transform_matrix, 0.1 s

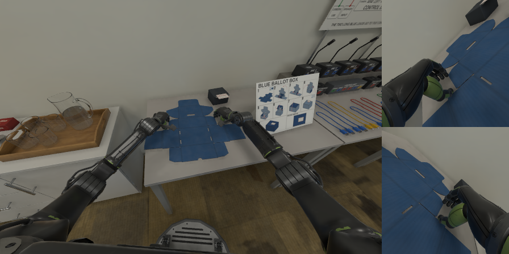R 702 -128 23, 33 16 -93, 84 40 36, 33, tips 15 24 124, 21 72 125, 4 72 126, -12 72 122, -27 74 110. L 642 187 24, 35 -1 -94, -93 7 -35, 35, tips 16 -22 125, 21 -72 125, 4 -72 125, -12 -72 122, -27 -75 109. Base. Head 3 46. Camera 103 5 572, 69 4 -72, 6 -100 0
right matrix: -0.431 0.841 0.327 0.702 0.903 0.401 0.156 -0.128 0.000 0.362 -0.932 0.023; gripper: 0.033; thumb: 0.015 0.024 0.124; index: 0.021 0.072 0.125; middle: 0.004 0.072 0.126; ring: -0.012 0.072 0.122; little: -0.027 0.074 0.110
left matrix: -0.073 -0.934 0.349 0.642 -0.997 0.073 -0.013 0.187 -0.013 -0.349 -0.937 0.024; gripper: 0.035; thumb: 0.016 -0.022 0.125; index: 0.021 -0.072 0.125; middle: 0.004 -0.072 0.125; ring: -0.012 -0.072 0.122; little: -0.027 -0.075 0.109
base: 0.000 0.000 0.000
head: 0.060 0.804

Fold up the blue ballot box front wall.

right matrix: -0.399 0.857 0.327 0.677 0.917 0.372 0.143 -0.133 0.001 0.357 -0.934 0.020; gripper: 0.038; thumb: 0.015 0.020 0.125; index: 0.021 0.073 0.125; middle: 0.004 0.072 0.125; little: -0.027 0.075 0.109
left matrix: -0.108 -0.933 0.343 0.627 -0.994 0.106 -0.025 0.180 -0.013 -0.343 -0.939 0.021; gripper: 0.041; thumb: 0.017 -0.015 0.125; middle: 0.004 -0.071 0.125
